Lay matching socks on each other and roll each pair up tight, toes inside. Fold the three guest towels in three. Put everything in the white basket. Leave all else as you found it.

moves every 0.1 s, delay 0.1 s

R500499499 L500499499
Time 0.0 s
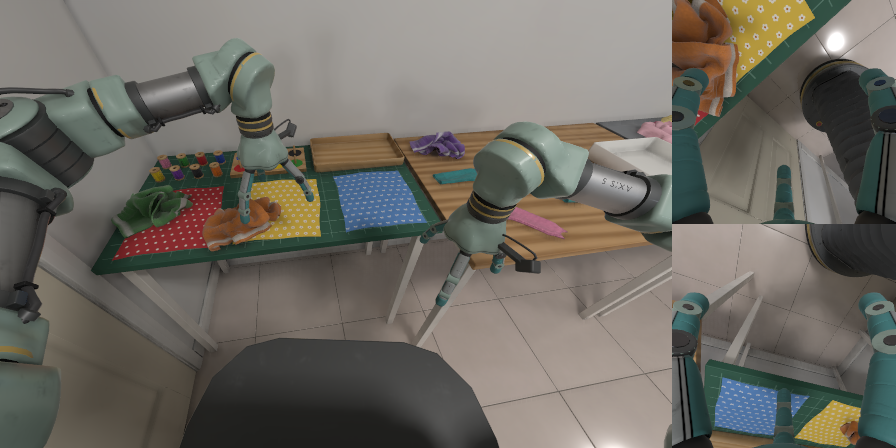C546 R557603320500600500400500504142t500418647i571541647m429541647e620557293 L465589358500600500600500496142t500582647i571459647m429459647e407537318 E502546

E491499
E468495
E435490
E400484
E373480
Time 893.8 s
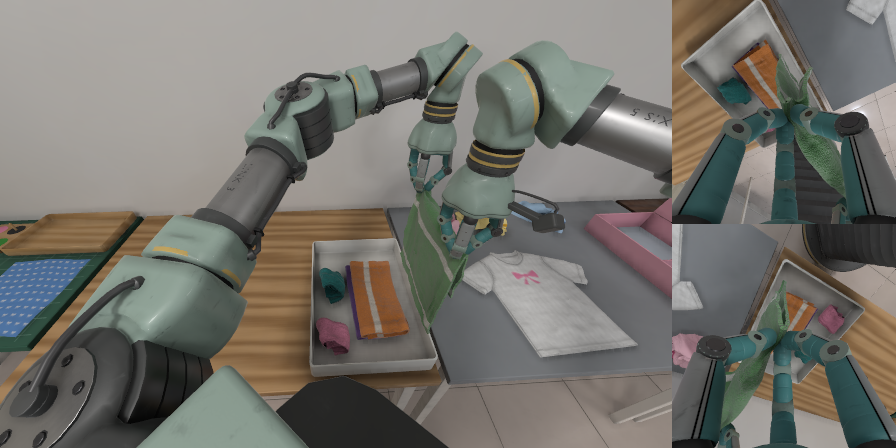C540 R547578321500600499400500498002t500483645i506502645m496500646e590531267 L545577372499600500600501502002t500515646i504498646m494498646e482532343 E537539

hold
R499499500 L499499500
R499499503 L498500502
R497500506500499500500 L496501506500499500500
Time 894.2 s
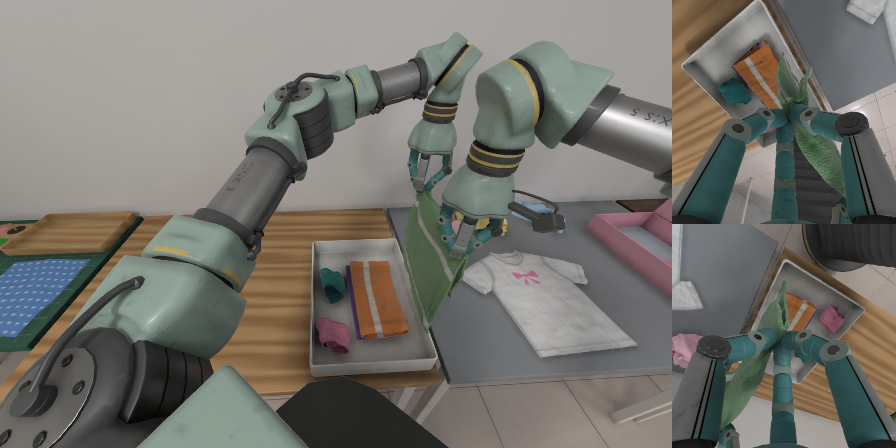C540 R547577321500600499400500498002t500483645i506502645m496500646e590531267 L545577372499600500600501502002t500515646i504498646m494498646e482532343 E537539

R497501509 L494502508
R496502510 L493502510500498500500
R495503511501498500500 L493503511
R496504511 L493504510
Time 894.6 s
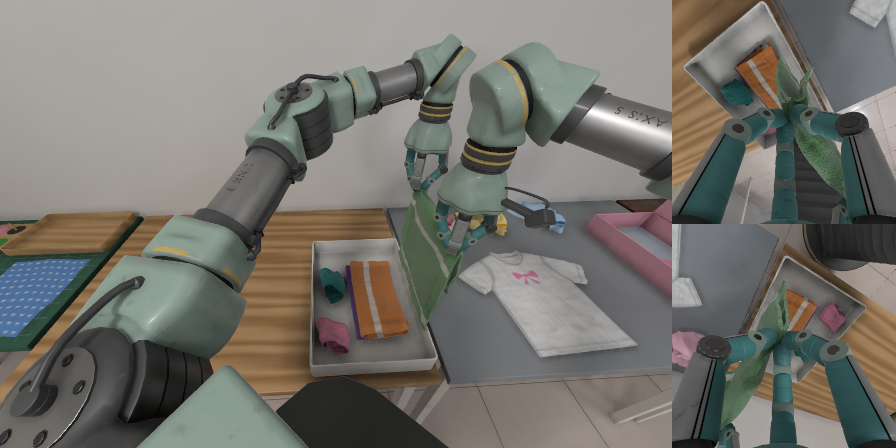C540 R546578324500600499400500497002t500483645i506502645m496500646e587531269 L544578375499600500600501503002t500515646i504498646m494498646e482533343 E537539

R496505510501498500500 L494505509501499500500
R496505509 L494505508501498500500
R497505507501498500500 L494506507
R497506505 L495506505500498500500
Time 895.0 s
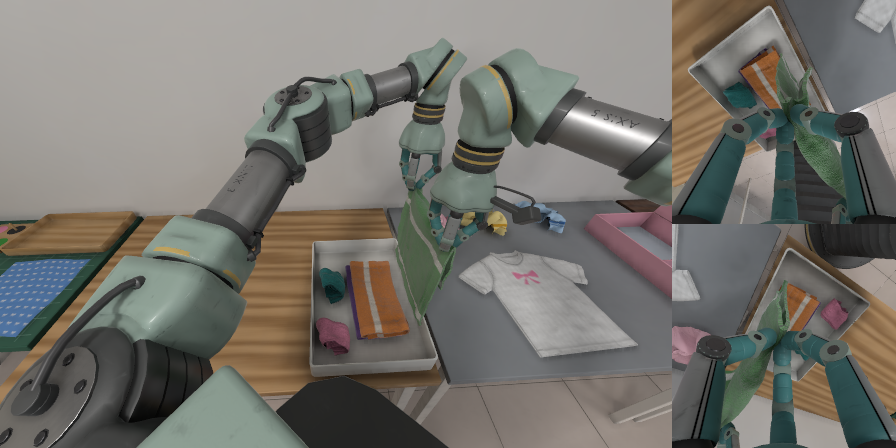C540 R545580328500600500400500496002t500483645i506502645m496500646e584532270 L542580378500600500600500504002t500515646i504498646m494498646e482534344 E537539

R498506503 L495507502
R498507501500499500500 L496507500
R499508499500499500500 L497508499500499500500
R499509498 L497509498
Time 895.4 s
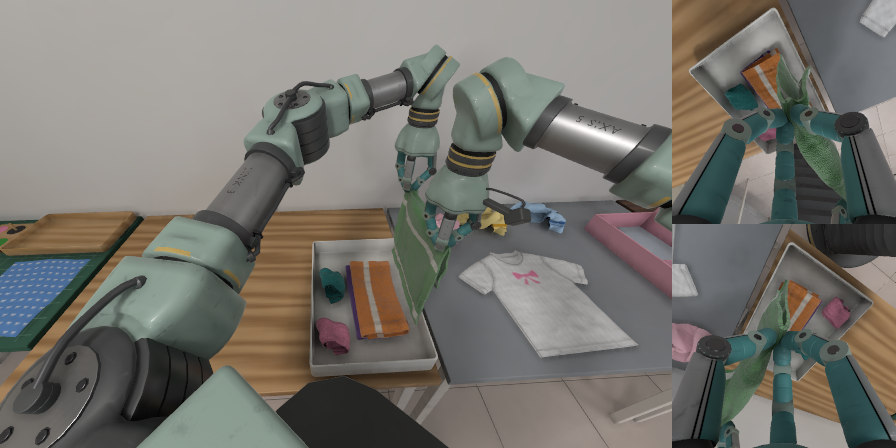C540 R544582330500600500400500494002t500483645i506502645m496500646e583534272 L541583380500600500600500506002t500515646i504498646m494498646e481535344 E537539

R499510498500499500500 L498510498
R500510498 L498511497500499500500
R500511498 L498512497
R500511498 L498512497
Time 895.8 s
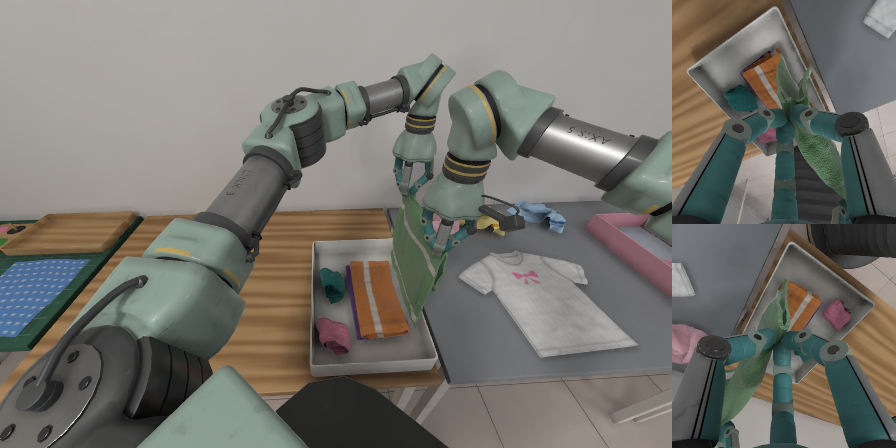C540 R544585330500600500400500493002t500483645i506502645m496500646e583536272 L540586380500600500600501507002t500515646i504498646m494498646e479537345 E537539

R500511498500499500500 L498511498
R500509498 L499510498
R500507498 L499508498
R500504498
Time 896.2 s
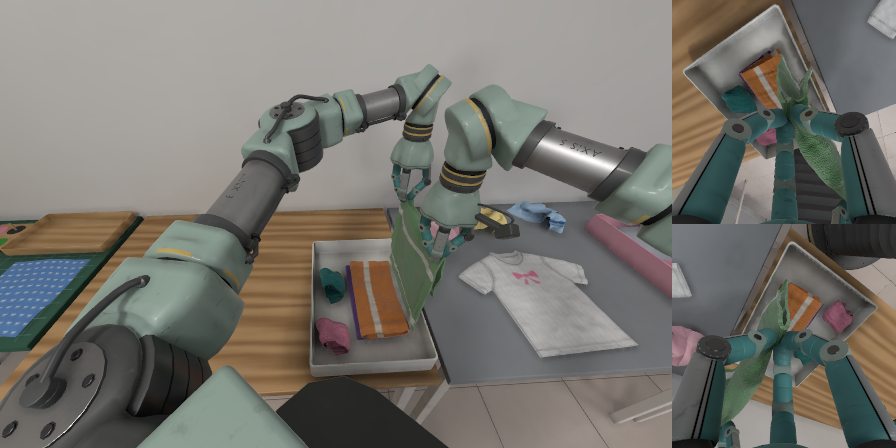C540 R544589330500600500400500492002t500483645i506502645m496500646e584538272 L539590380500600500600500508002t500515646i504498646m494498646e478540346 E537539

hold
hold
L500499498
hold
hold
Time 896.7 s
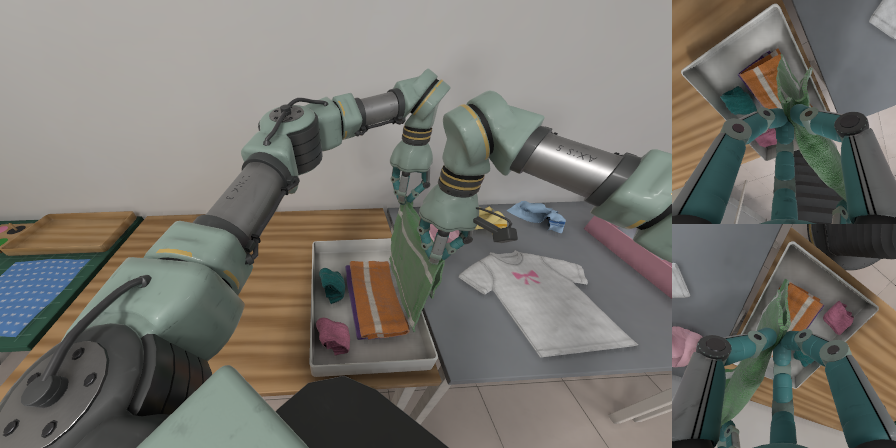C540 R544590330500600500400500492002t500483645i506502645m496500646e584539273 L539591380500600500600500507002t500515646i504498646m494498646e478541346 E537539

R501501498 L501501498501499500500
R502503498 L502503498
R503506498 L503506497
R503508498 L503507498500500499500
R502509498 L503509497500500499500
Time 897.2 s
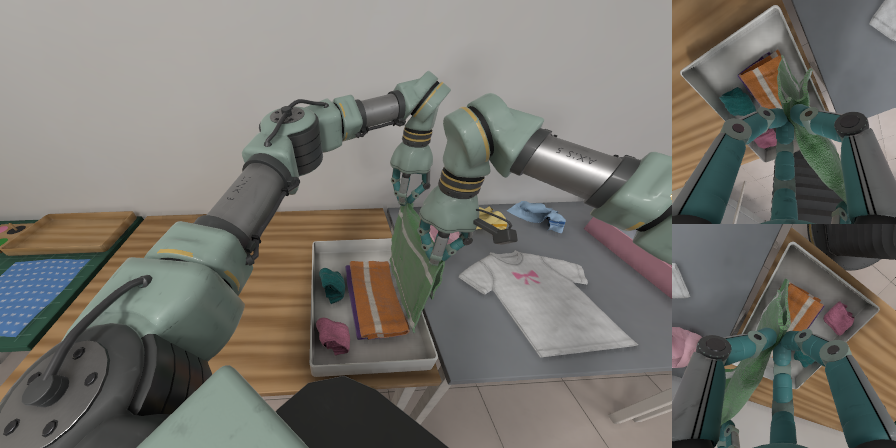C540 R544591330500600500400500492002t500483645i506502645m496500646e584540273 L540593380500600500600500508002t500515646i504498646m494498646e478542346 E537539

R501509498 L501509498
R497509498 L497508498
R493508497 L493507498
R490506497 L490505497
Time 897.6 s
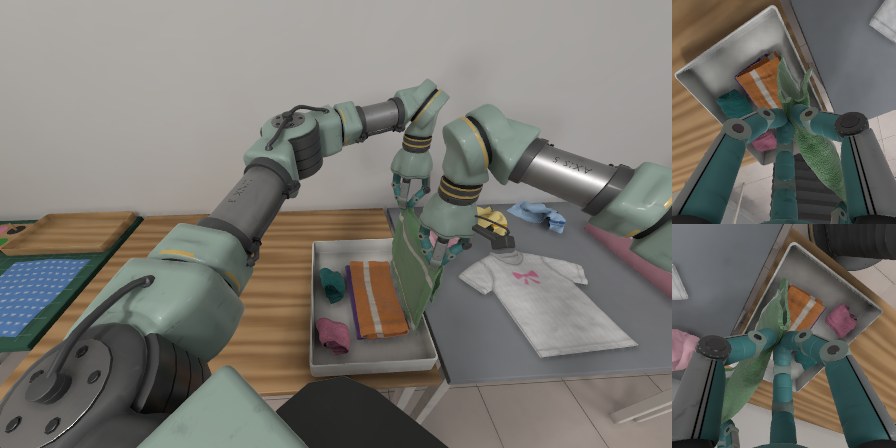C540 R544595330500600500400500492002t500483645i506502645m496500646e585542273 L540596380500600500600500508002t500515646i504498646m494498646e478544347 E537539

R488503497 L488503497
R487500498 L487501497
R487499498 L486499497
R487499498 L486499498
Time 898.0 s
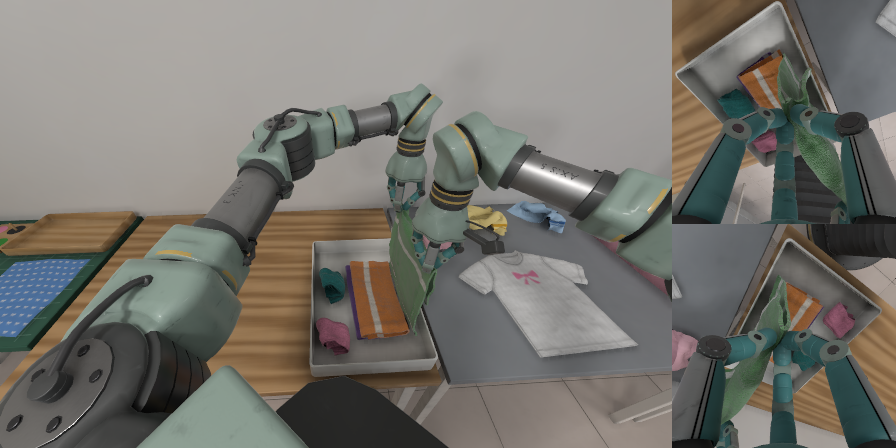C540 R541596330500600500400500492002t500483645i506502645m496500646e584543274 L537597380501600500600499508002t500515646i504498646m494498646e474545348 E537539

R487499497 L486498498
R486499497 L486499498
R486499497 L486499497
R486499498 L486499497
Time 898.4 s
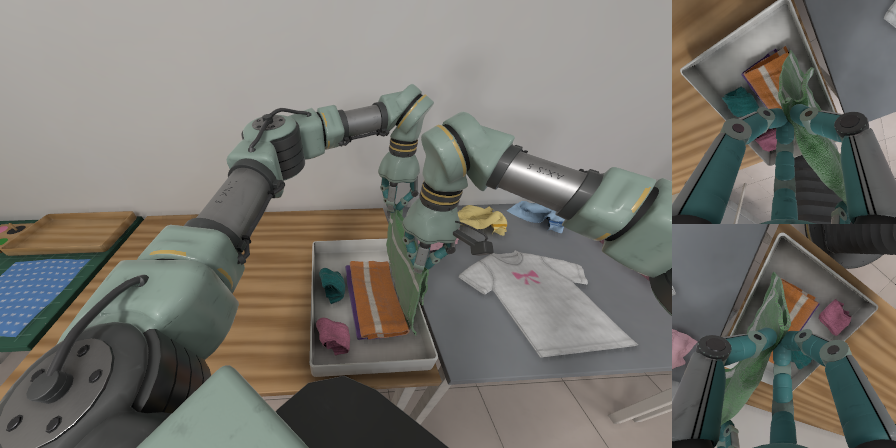C540 R537597329500600500400500492002t500483645i506502645m496500646e581544275 L533598380501600500600499508002t500515646i504498646m494498646e469545349 E537539

R486500498 L486499497
R487500498 L487500497
R487500498 L487500498
R488501498 L487501498
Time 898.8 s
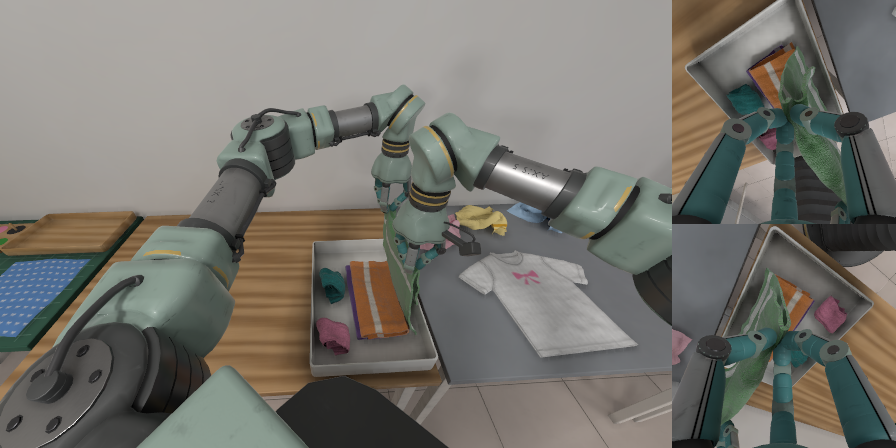C540 R533597329500600500400500492002t500483645i506502645m496500646e579544276 L529598380501600500600499508002t500515646i504498646m494498646e464545349 E537539

R487501497 L487501498
R488502497 L487502498
R488503497 L488503497
R488504498 L488504498
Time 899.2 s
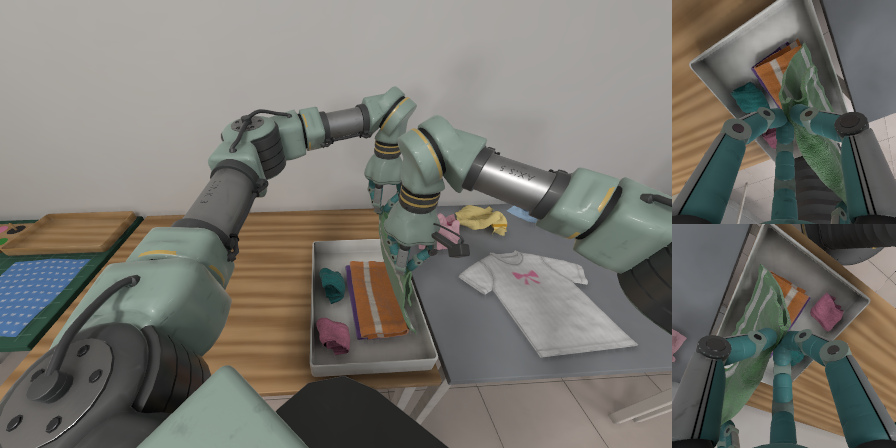C540 R529598329500600500400500492002t500483645i506502645m496500646e576544277 L525599380501600500600499508002t500515646i504498646m494498646e460546350 E537539

R488505498 L489505498
R489506498 L490505498
R490506498 L490505498
R492505498 L492504498
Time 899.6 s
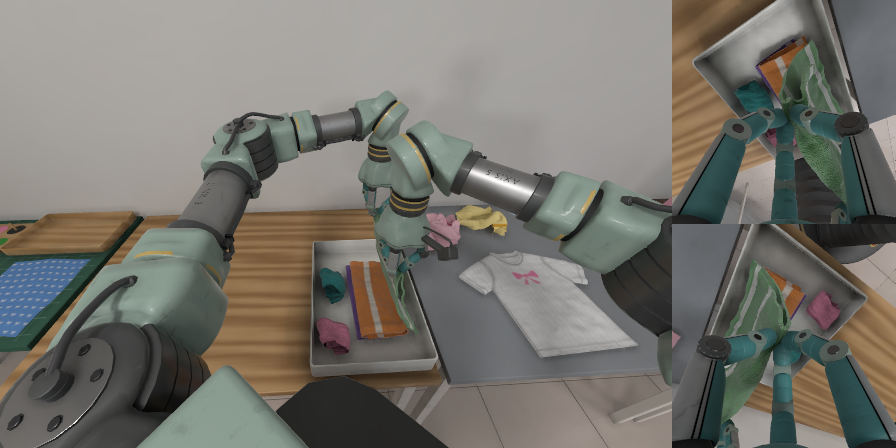C540 R525599329500600500400500492002t500483645i506502645m496500646e574546278 L521601379501600500600499508002t500515646i504498646m494498646e457547350 E537539

R494504498 L493503498
hold
hold
hold
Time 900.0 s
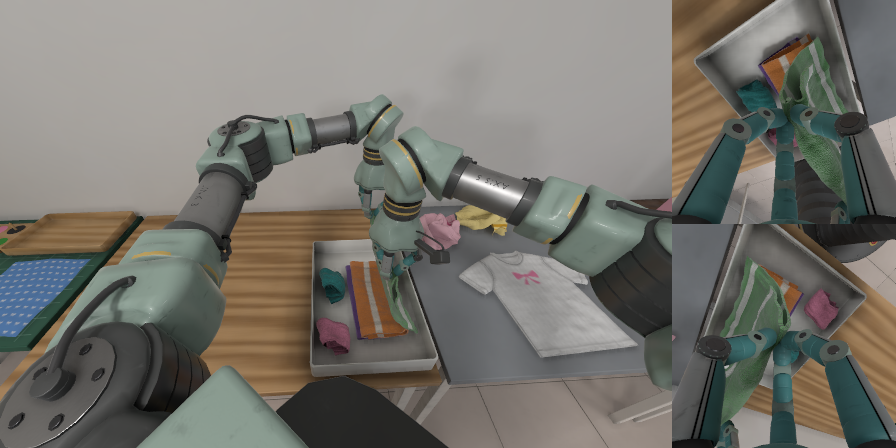C540 R523601329500600500400500492002t500483645i506502645m496500646e573547279 L519602379501600500600499508002t500515646i504498646m494498646e454548350 E537539

L500499498
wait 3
R498498498 L499498498
R495498497 L497498498
R492498497501501500500 L495498497
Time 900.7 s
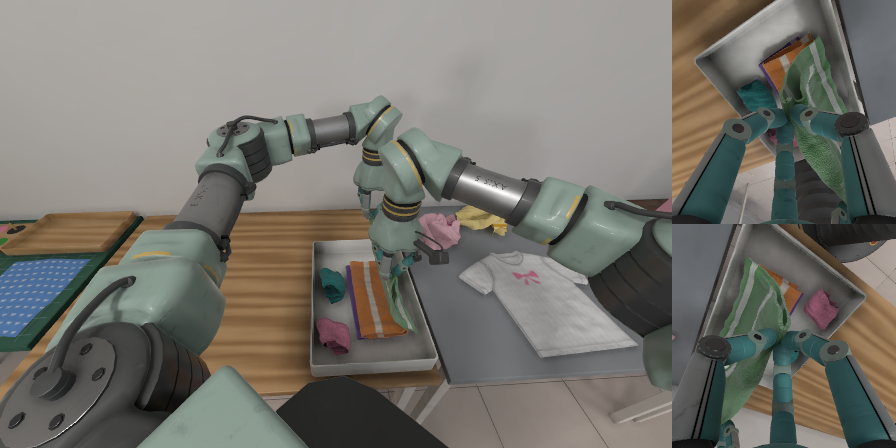C540 R523601329500600500400500492002t500483645i506502645m496500646e572547279 L519602379500600500600499508002t500515646i504498646m494498646e454548350 E537539

R490498497 L493499497500501500500
R488498498501502500500 L491499497
R487498498 L491499498500502500500
R487499498500502501500 L490499498500502500500
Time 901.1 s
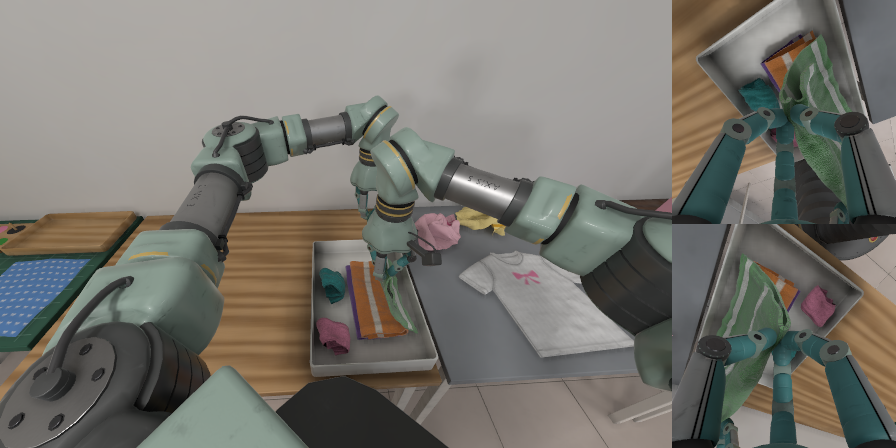C540 R520601329500600501400500493002t500483645i506502645m496500646e571547280 L517603379501600500600499508002t500515646i504498646m494498646e452548350 E537539

R487499497 L490500498500502500500
R489500497 L490500498
R489500497 L490501498
R490503498 L489503498
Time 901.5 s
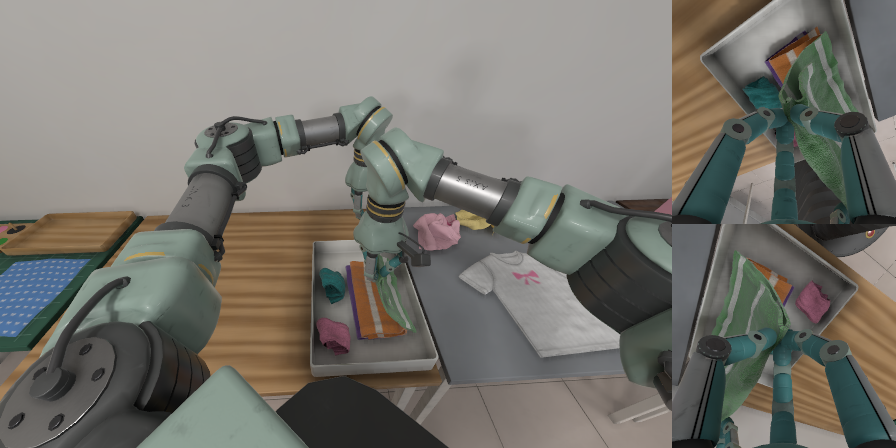C540 R516601329499600500400499495002t500483645i506502645m496500646e568548281 L514603379501600500600499506002t500515646i504498646m494498646e449548350 E537539

R490505498 L489506498
R490508498 L489508498
R491509498 L490509498
R492510498 L491509498
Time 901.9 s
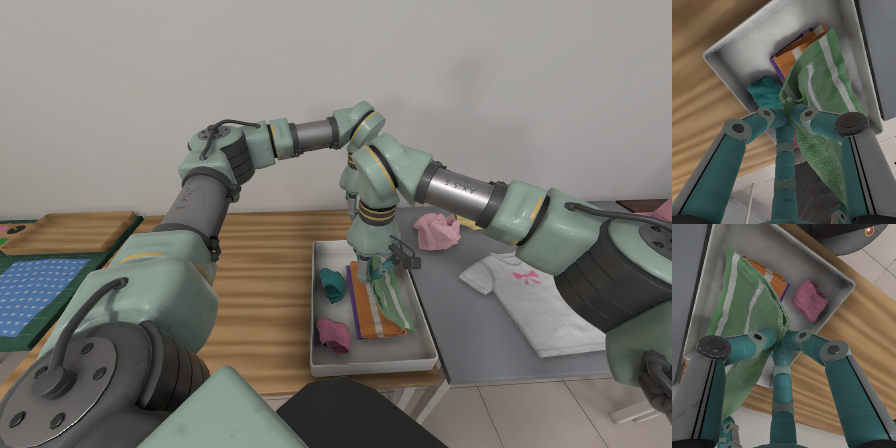C540 R513603329499600500400499495002t500483645i506502645m496500646e566549281 L510605379501600500600499505002t500515646i504498646m494498646e446550350 E537539

R493510498 L492509498500499501500
R494510498501499500500 L493510497
R495511498 L493510498
R496511498e495513502 L493511498500499500500e495513500
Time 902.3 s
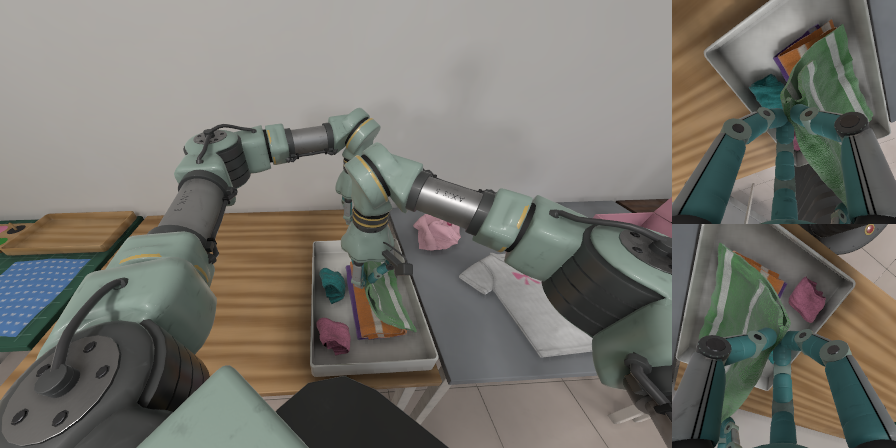C540 R510607328499600501400499494002t500483645i506502645m496500646e564551282 L508609379500600500600500506002t500515646i504498646m494498646e444551350 E537539

R496512498500499500500 L494510498
R496512498 L494511498
R496512498 L495511498500499500500
R497512498500499500500 L495511498
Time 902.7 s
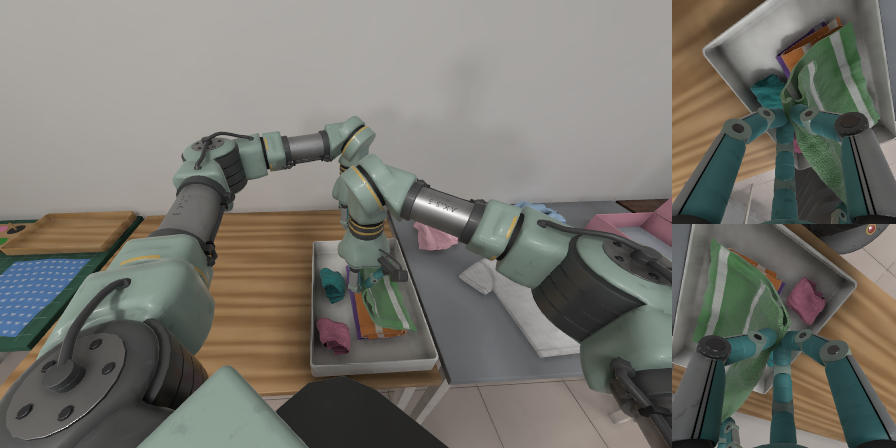C540 R509611328499600501400499493002t500483645i506502645m496500646e563555282 L506612379500600500600500507002t500515646i504498646m494498646e442555349 E537539

R497512498 L495511498500499500500
R497512497 L496511498
R496512498 L496511498
R496511498 L496511498
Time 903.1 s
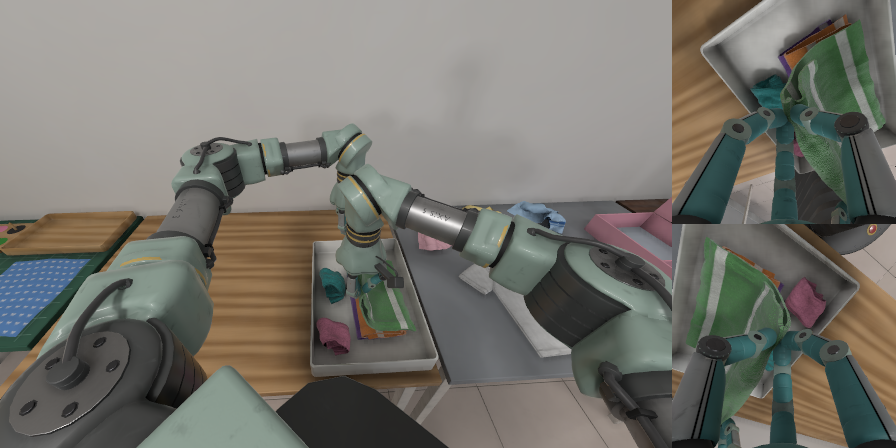C540 R508615328499600500400499493002t500483645i506502645m496500646e563558283 L504616379500600500600500508002t500515646i504498646m494498646e440557349 E537539

R497511498 L496511498
R497511498 L497510498
R498510498 L497509498
R498509498 L498508498
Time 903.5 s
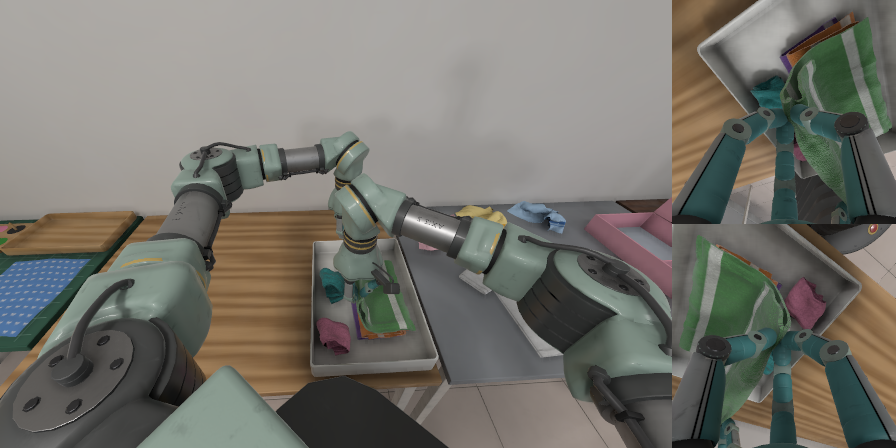C540 R507619328499600500400499492002t500483645i506502645m496500646e562560283 L503620379500600500600500508002t500515646i504498646m494498646e439559349 E537539

R499506498 L498506499500499500500
R499504498500499500500
hold
hold
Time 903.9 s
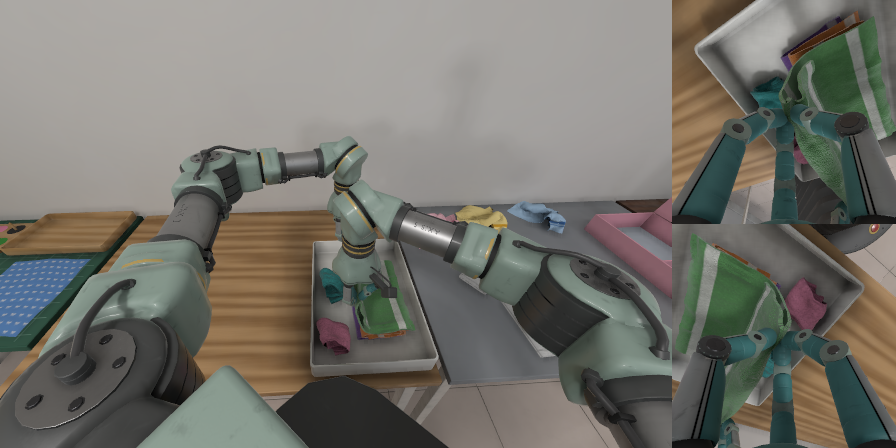C540 R506621328499600500400499492002t500483645i506502645m496500646e561562283 L503623379500600500600500508002t500515646i504498646m494498646e439560349 E537539

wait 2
R501499498 L500500498
R501501498 L500501498
R501503499 L500503498
R502505499 L500504498
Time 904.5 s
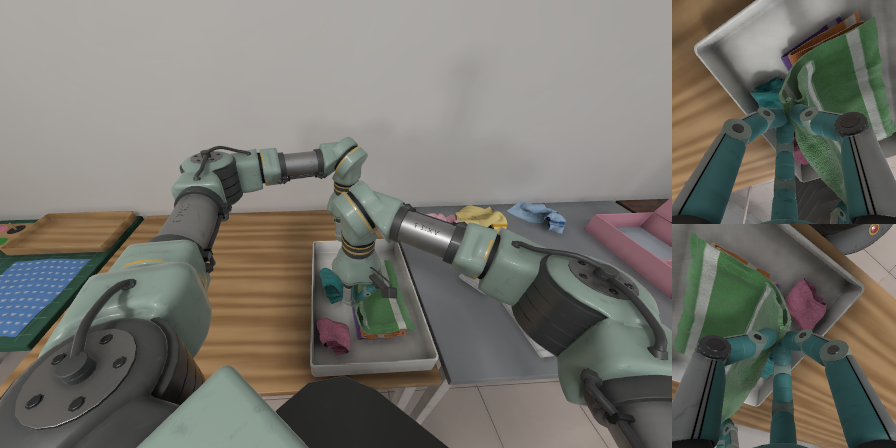C540 R506622328499600500400499492002t500483645i506502645m496500646e561562283 L503623379500600500600500509002t500515646i504498646m494498646e439561349 E537539

R502506499 L500505498
R502506498 L501506498
R502507498 L501506498501501500500
R502507498500500499500 L501507499
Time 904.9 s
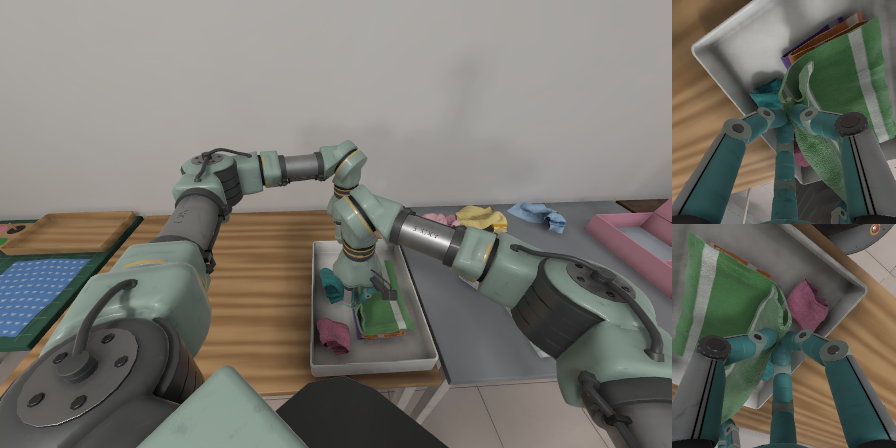C540 R507624328499600500400499492002t500483645i506502645m496500646e561564283 L503625379500600500600500509002t500515646i504498646m494498646e439562349 E537539

R502507499 L501506499
R502506499 L500506499
R501505499 L500505498
R501504498 L500503498
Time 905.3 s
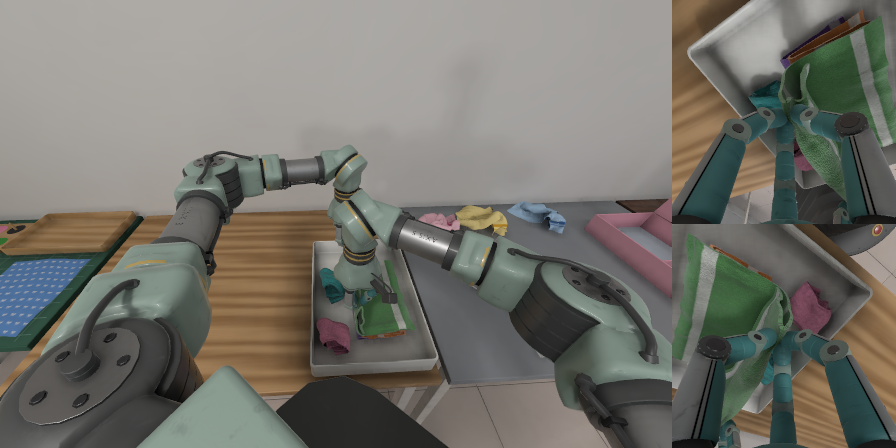C540 R507626328500600500400500492002t500483645i506502645m496500646e561565283 L503627379500600500600500508002t500515646i504498646m494498646e439563349 E537539

hold
hold
hold
L500499499
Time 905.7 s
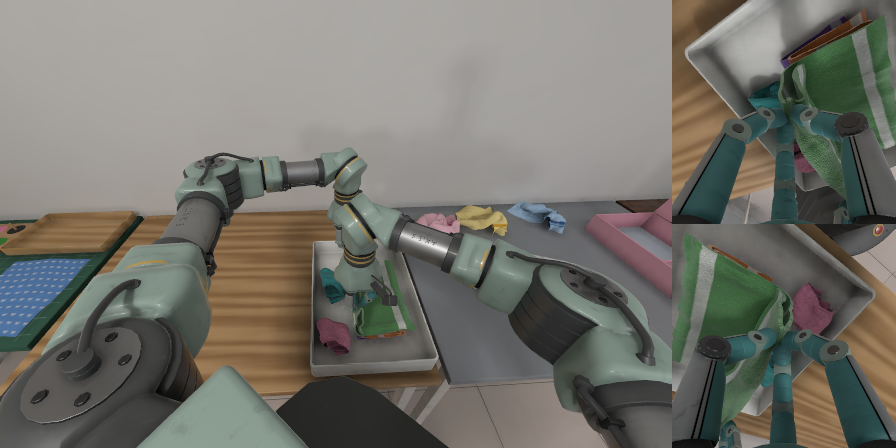C540 R508628328500600500400500492002t500483645i506502645m496500646e561566283 L503629379500600500600500508002t500515646i504498646m494498646e439564349 E537539

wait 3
R502498499 L502498498
R505497499500500501500 L504497498500500501500
R508496499 L507496498500500502500
R510495499500500502500 L510495499
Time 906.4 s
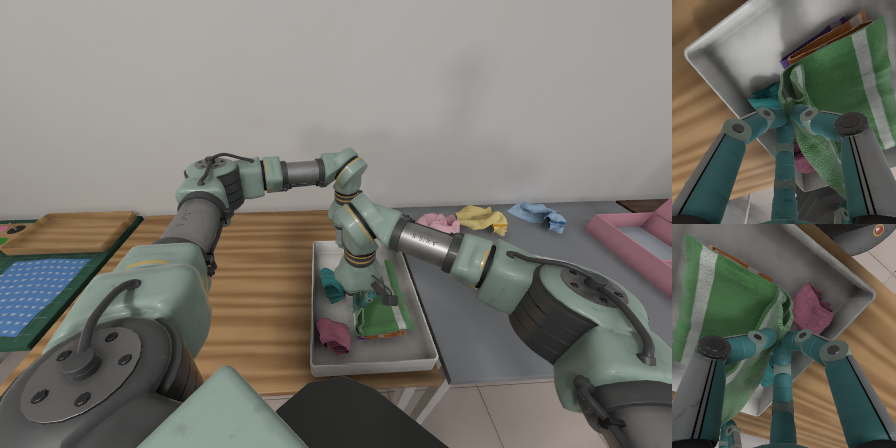C540 R508628328500600500400500492002t500483645i506502645m496500646e562566282 L503629379500600500600500508002t500515646i504498646m494498646e439564349 E537539

R511495499500500503500 L512495499500499503500
R513496499500500503500 L513496499500499503500
R514497499500500503500 L513497499500499503500
R514497498500500503500 L513497499499499503500
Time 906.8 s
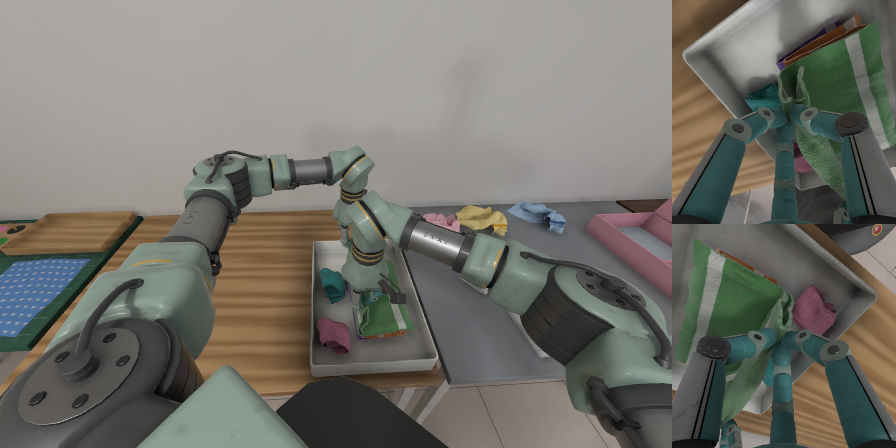C540 R511627329498600500400498492002t500483645i506502645m496500646e565566282 L506628379497600500600503508002t500515646i504498647m494498646e444563350 E537539

R514498499500500503500 L513498499499500503500
R514498499500500503500 L514498499500500503500
R514499499500500504500 L514499499500500504500
R515500499500500504500 L514499499
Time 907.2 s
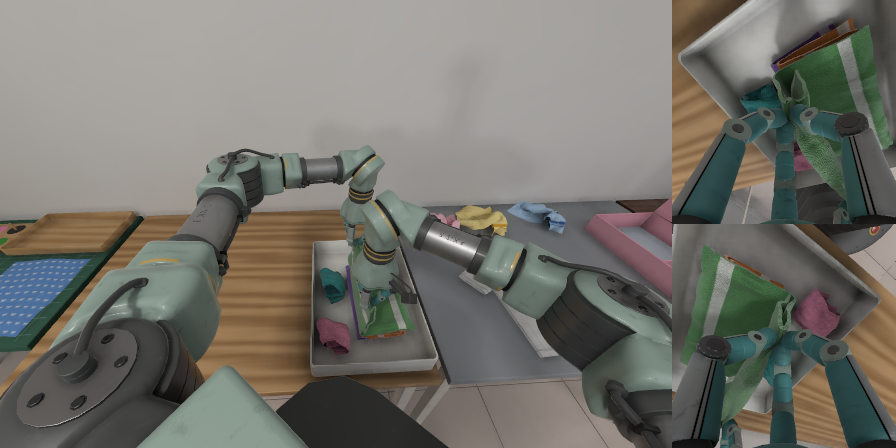C540 R515626329494600500400494492002t500483645i506502645m496500646e570567280 L510628379494600499599506509002t500515646i504498647m494498646e449562350 E537539

R515501499500500504500 L514500499500500504500
R515501499499500503500 L514501499500500504500
R514502498499500503500 L514501498500500504500
R514502499500500503500 L514502498500500503500
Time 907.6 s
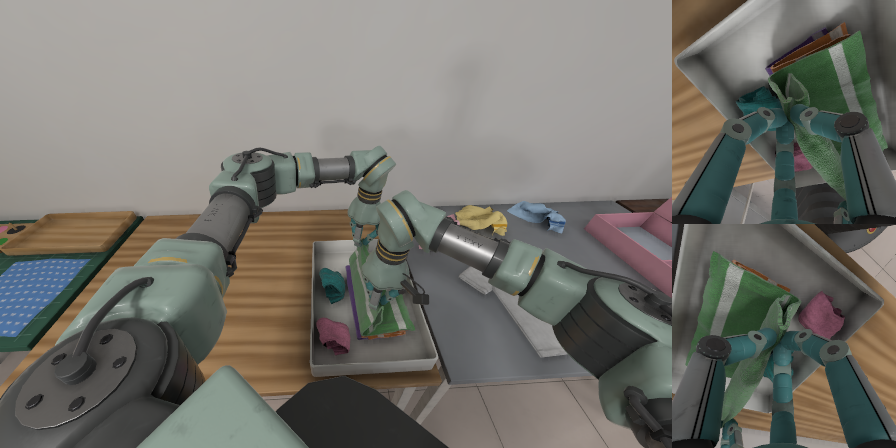C540 R520627329490600499401490492002t500483645i506502645m496500646e574568278 L514628379490600499599510509002t500515646i504498647m494498646e456562351 E537539

R514502499500500504500 L513502498500500503500
R513502499 L513502499500500503500
R514502499500500503500 L513502499500500503500
R513503499500500503500 L514502499500500503500
